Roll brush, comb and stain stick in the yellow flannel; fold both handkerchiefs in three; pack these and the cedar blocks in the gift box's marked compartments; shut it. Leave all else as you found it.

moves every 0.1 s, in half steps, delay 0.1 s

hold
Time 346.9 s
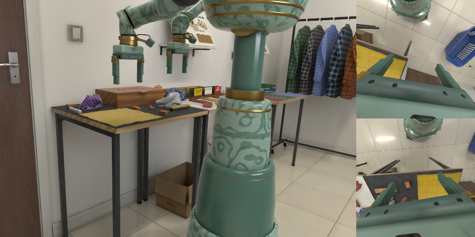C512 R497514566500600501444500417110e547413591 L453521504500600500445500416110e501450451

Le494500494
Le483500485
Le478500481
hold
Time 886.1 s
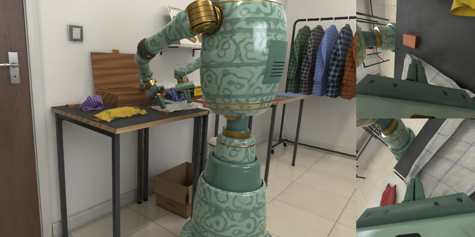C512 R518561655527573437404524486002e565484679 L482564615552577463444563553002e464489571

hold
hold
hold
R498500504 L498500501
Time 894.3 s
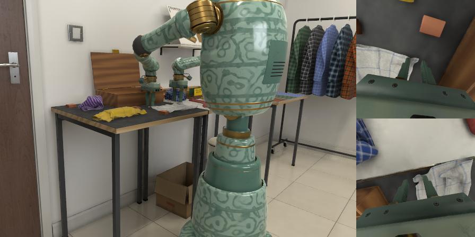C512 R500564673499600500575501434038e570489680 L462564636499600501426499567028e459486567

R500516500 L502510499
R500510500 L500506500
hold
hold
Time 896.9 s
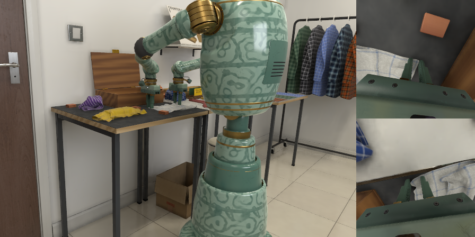C512 R500568673499600500575501434026e570491678 L462568636500600500426500567017e461488568

L499504498500500500497
R500504500500500500497
L500504500500500500497
R500502500500500500497
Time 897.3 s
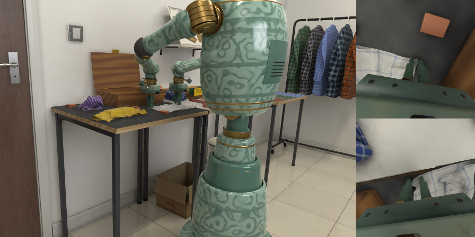C512 R500568673499600500575500434020e570491678 L462568636499600501426499567011e461488567

L499504498500500500497
R500504500500500500497
hold
R502502499500500500497
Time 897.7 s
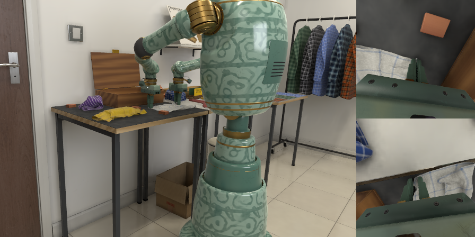C512 R500568673500600500575500434014e569491678 L462568636500600501426499567002e461488567

hold
R501504502501500502497
hold
R502502499500500500497 L500502500
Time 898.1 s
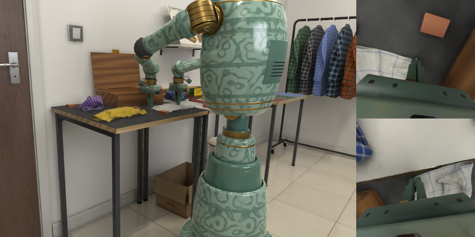C512 R500568673499600500575501434007e570491678 L462568636500600501426499567002e461488567

L500504500
R500504500
hold
hold
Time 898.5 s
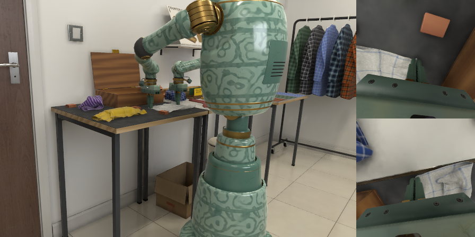C512 R500568673499600500575501434002e570491678 L462568636499600501426499567002e461488567

hold
hold
hold
R502502499
hold
R501504502
L499502498
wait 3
R502502499500500500497 L500504500500500500497
hold
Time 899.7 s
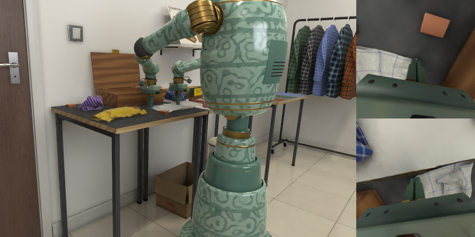C512 R500568673499600500575501434002e570492678 L462568636499600501426499567002e461488567

R500504500
R500504500500500500504 L502504499500500500504
hold
hold
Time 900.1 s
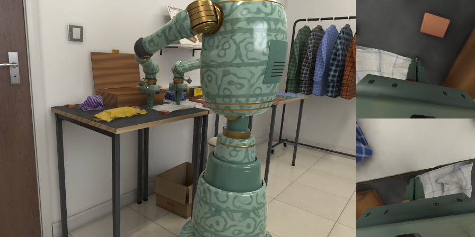C512 R500568673499600500575501434002e570492678 L462568636499600501426499567002e461488567

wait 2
R503498501497502499500 L501496497499500498500
R504490500494502499500 L502486496498500494500
R507480496493500500500 L506474494500500493500
R509472492494500499500 L511468491500500493500
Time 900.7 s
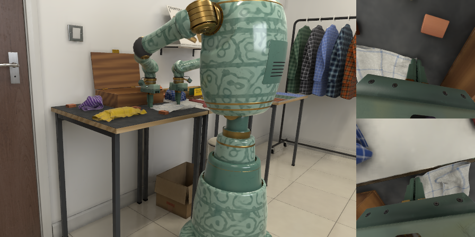C512 R501567673500600497574498433002e570491679 L462566635502600500426501567002e460488567

R512470490498500501500 L513468487
R514474489502500503500 L516470485
R515480486506500506500 L518472484502500503500
R516482485507500507500 L520476483506498506500
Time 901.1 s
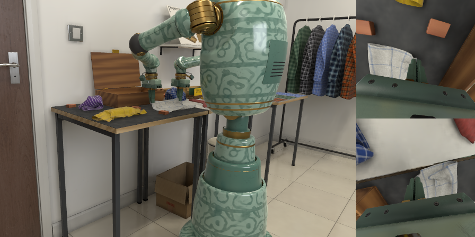C512 R504561670498600497574500433002e574488681 L465559633504600501426502567002e456485563

R518482484508500509500 L519478481507498507500
R518484484510500512500 L520480483508500509500
R518488484511502514500 L523484481509500511500
R520492483513502513500 L524488478512500511500
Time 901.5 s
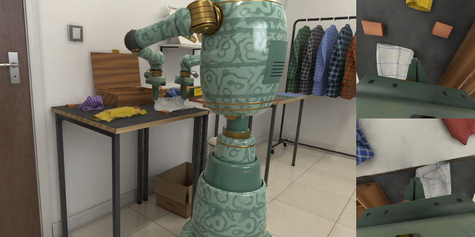C512 R507558667489599505574511433002e580487684 L469554629497600507425493566002e452481558

R520496483513500513500 L522490479513500513500
R518500484514500515500 L522494479511500514500
R515502486514500515500 L522498479512500516500
R515504486514500515500 L523502481515500516500
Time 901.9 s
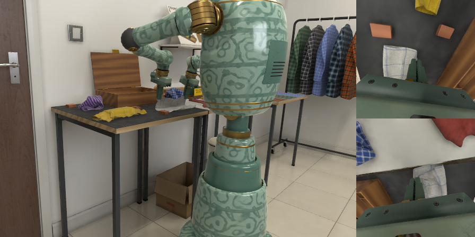C512 R511557664479597515571526435002e587488685 L474553624486598516427479565002e449480554

R515504486515500516500 L521506480516500518500
R516506485515500516500 L521508480516500518500
R515508486515500516500 L522512482516500518500
R515510486513500518500 L520514483516500518500
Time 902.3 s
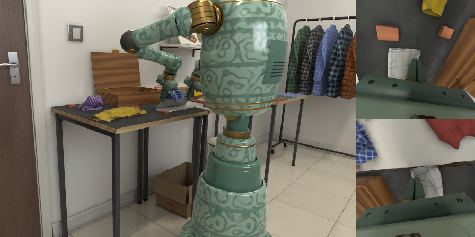C512 R515558661467591526567542439002e592491684 L479554620473592528431461561002e449483552

R515512486512502516500 L520518483516500518500
R516514488514502515500 L518520484515500516500
R513516487514500515500 L516520485514500515500e514530500
R511516488513500513500 L515522486513500513500e515530502
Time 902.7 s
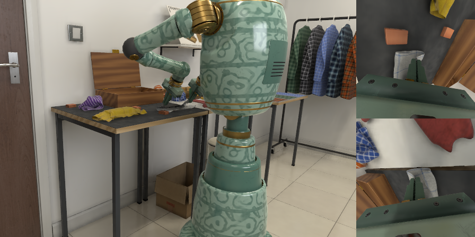C512 R518561658457583535561555443002e597497681 L483558616462584539437446555002e451490551

R511516491508500509500 L511522488510500512500e514528500
R511516491506500506500 L510520489508500509500
R507512493506500506500 L507514493
R504508495 L505510497502500503500
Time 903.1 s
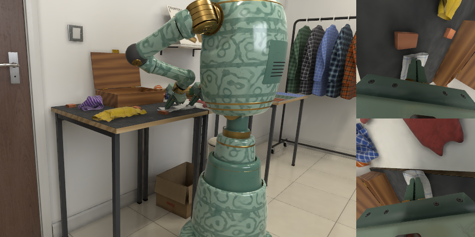C512 R520565656451578540557563447002e600501679 L486563614455578545442437551002e454496551

R503504498501500502500 L503506498
hold
hold
hold
R500498500500500500510 L500500500500500500510
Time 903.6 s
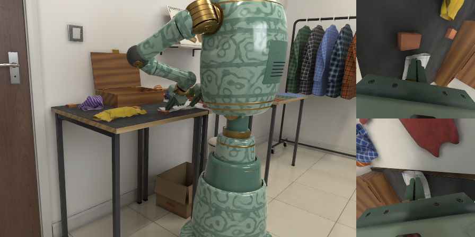C512 R521566655450577541556564448002e601502678 L486564614454577545442436551002e455497551

R500498500500500500508 L500500500500500500508
hold
R500500500500500500497
hold
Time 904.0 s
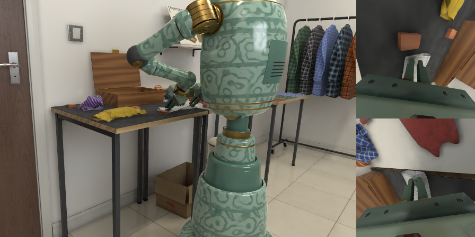C512 R520565655450577541556564448010e600502678 L486564614454577545442436551009e455497551

R500500500500500500506
hold
hold
R502498496500500500497 L502498499
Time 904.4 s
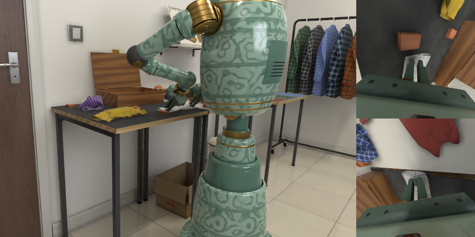C512 R520566655450577541556564448009e600502678 L486564614454577545442436551009e455497551

R504498495499500498500 L504498495499500498500
R507498493494500494506 L507498493497500495500
R512498490491500489500 L511500488492500491500
R518498484489500486500 L515500486486500485500
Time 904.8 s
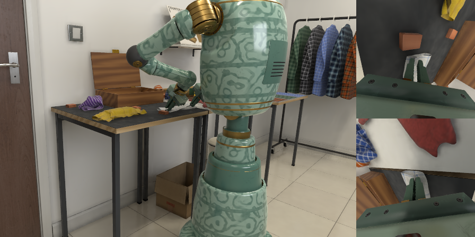C512 R521565654452578539557562447007e601502678 L487564613456578544441438551009e455497550

R521500480485500484500e495484510 L518500484484500482500
R521500480481500481500 L520500483483500480500
R522498482482498478500 L519498481480500479500
R520490483482498478500 L517492482480500479500
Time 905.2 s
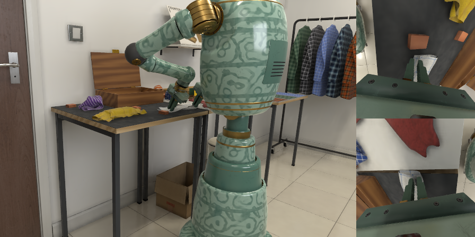C512 R525565651462588530564548440008e600499680 L491564610467588535434452558009e453494550

R518482484483500480500 L516482485483500480500
R512474490483500480500 L511472491484500482500
R502464499484500482500 L502466499484500482500
R495468503487500487500 L496470505487500487500
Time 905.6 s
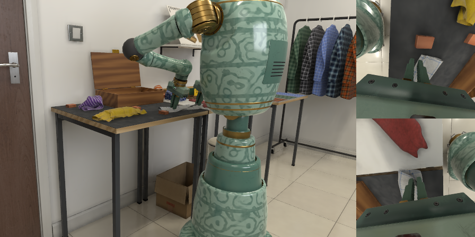C512 R529562647476596517571529436008e598495683 L494560607481596522428471563009e451489550

L497484502
R500496500499500498500 L500496500
L502500499500500500500
hold
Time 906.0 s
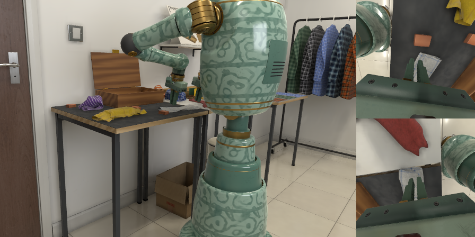C512 R529558648482598512572521434008e596491684 L493556607486598516427479565009e450486550

R496500500499502498531 L498500504499502498531
R491502501497504495500 L495500510496504498500
R486502500494506490500 L491500520492506495500
R479500501490510488500 L489502528490508492500
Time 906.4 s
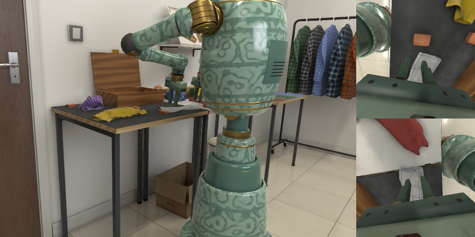C512 R528558648484598511572519433040e594491684 L493557608488598515427481566041e450485551

R475500502489512486500 L485502533486510490500
R475502502488512484500 L485502533486512490500
R477504500491512486500 L485502533487510491500
R478508499495508492500 L487506532489510493500
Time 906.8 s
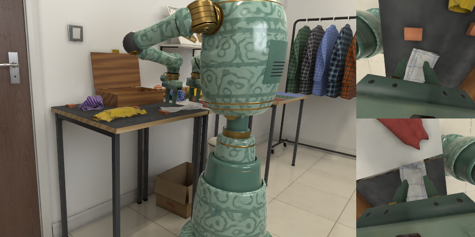C512 R523558648496600503567505426039e586490684 L490557615496600506432493573040e451484555

R484518501497504495500 L488512529492508495500
R488526500 L488522526
R494526499 L490528518500500500500
R499522498 L494528509
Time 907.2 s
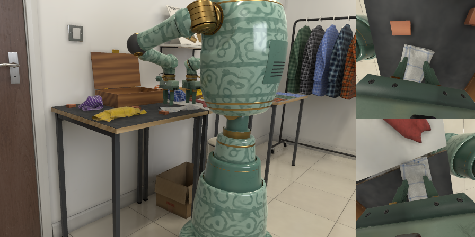C512 R519562648501600500564500423039e581492682 L487560622500600500436500577040e455486560

R499518498 L499524503
R500514500 L501518502
R500508500 L500510500
hold
